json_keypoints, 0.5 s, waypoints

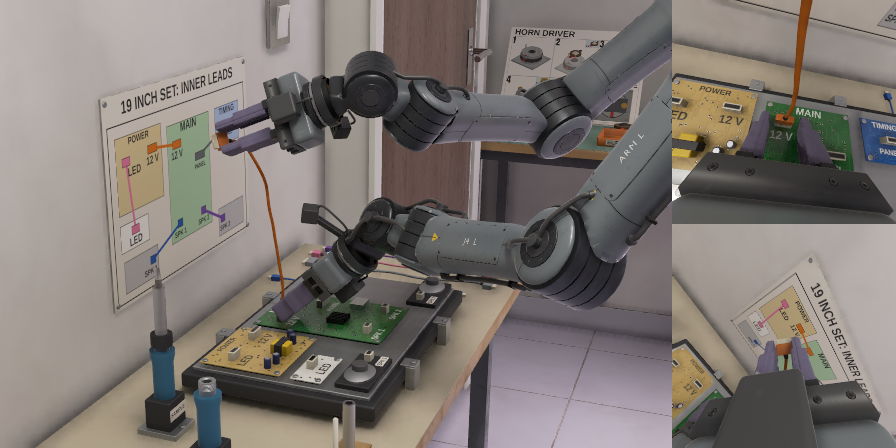R 691 90 340, 92 10 -38, 39 -37 84, 23. L 636 12 72, 74 -6 -67, -8 -100 0, 40. Base. Camera 169 1344 645, 27 -91 -30, -96 -28 0
{"right": {"points": [581.0, 78.4, 384.9, 683.2, 98.3, 321.7, 699.7, 82.5, 357.7]}, "left": {"points": [547.2, 19.4, 152.0, 633.6, -18.1, 71.7, 638.5, 41.5, 71.5]}, "base": [0.0, 0.0, 0.000]}

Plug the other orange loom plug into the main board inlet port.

{"right": {"points": [571.0, 72.9, 363.0, 673.6, 86.6, 301.4, 682.4, 86.4, 319.4]}, "left": {"points": [421.1, 114.1, 259.0, 500.3, 57.1, 183.1, 518.6, 114.0, 182.9]}, "base": [0.1, -0.1, 0.000]}
